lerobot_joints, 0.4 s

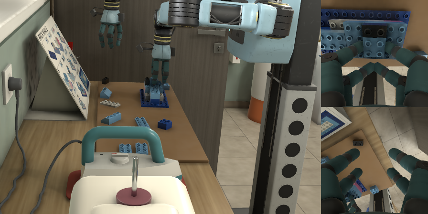R joints 104 46 -103 82 -81 88 -28, 544 -264 161, 0 0 -100, -45 -89 0, 44, tips 19 -30 131, 19 30 131, -19 30 131, -19 -30 131. L joints 94 7 -102 100 -89 79 0, 369 -53 73, 2 2 -100, -4 -100 -2, 24, tips 19 20 130, 19 -21 131, -19 -6 126, -19 4 125. Torso joints 655. Base. Camera 583 1559 506, -13 -94 -31, -99 12 6
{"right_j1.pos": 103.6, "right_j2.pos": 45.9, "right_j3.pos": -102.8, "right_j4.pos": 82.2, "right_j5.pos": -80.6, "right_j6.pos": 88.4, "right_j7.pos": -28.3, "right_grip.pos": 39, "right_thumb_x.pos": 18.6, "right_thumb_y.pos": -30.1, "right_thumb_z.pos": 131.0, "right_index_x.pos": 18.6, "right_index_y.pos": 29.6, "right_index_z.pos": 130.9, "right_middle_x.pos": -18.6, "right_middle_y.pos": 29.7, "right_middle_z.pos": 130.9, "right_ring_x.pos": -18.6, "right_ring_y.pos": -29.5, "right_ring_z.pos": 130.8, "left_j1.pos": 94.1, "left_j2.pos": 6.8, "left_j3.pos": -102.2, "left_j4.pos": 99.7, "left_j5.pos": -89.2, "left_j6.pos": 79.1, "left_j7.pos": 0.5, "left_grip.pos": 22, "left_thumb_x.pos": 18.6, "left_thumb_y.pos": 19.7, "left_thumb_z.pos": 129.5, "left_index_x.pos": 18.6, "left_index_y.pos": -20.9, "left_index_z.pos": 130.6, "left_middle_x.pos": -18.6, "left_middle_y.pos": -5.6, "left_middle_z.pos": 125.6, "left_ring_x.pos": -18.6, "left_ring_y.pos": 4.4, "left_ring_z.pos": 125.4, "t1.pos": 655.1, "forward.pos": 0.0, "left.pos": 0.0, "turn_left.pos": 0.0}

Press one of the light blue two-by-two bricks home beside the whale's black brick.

{"right_j1.pos": 108.0, "right_j2.pos": 43.7, "right_j3.pos": -100.1, "right_j4.pos": 80.0, "right_j5.pos": -78.0, "right_j6.pos": 94.6, "right_j7.pos": -27.8, "right_grip.pos": 39, "right_thumb_x.pos": 18.6, "right_thumb_y.pos": -30.4, "right_thumb_z.pos": 130.6, "right_index_x.pos": 18.6, "right_index_y.pos": 30.0, "right_index_z.pos": 130.9, "right_middle_x.pos": -18.6, "right_middle_y.pos": 29.6, "right_middle_z.pos": 130.8, "right_ring_x.pos": -18.6, "right_ring_y.pos": -29.9, "right_ring_z.pos": 130.9, "left_j1.pos": 94.2, "left_j2.pos": 6.9, "left_j3.pos": -102.0, "left_j4.pos": 99.6, "left_j5.pos": -88.7, "left_j6.pos": 79.3, "left_j7.pos": 0.2, "left_grip.pos": 26, "left_thumb_x.pos": 18.6, "left_thumb_y.pos": 23.2, "left_thumb_z.pos": 129.8, "left_index_x.pos": 18.6, "left_index_y.pos": -24.5, "left_index_z.pos": 130.9, "left_middle_x.pos": -18.6, "left_middle_y.pos": -9.0, "left_middle_z.pos": 126.0, "left_ring_x.pos": -18.6, "left_ring_y.pos": 7.8, "left_ring_z.pos": 125.7, "t1.pos": 655.3, "forward.pos": 0.1, "left.pos": -0.1, "turn_left.pos": 0.0}
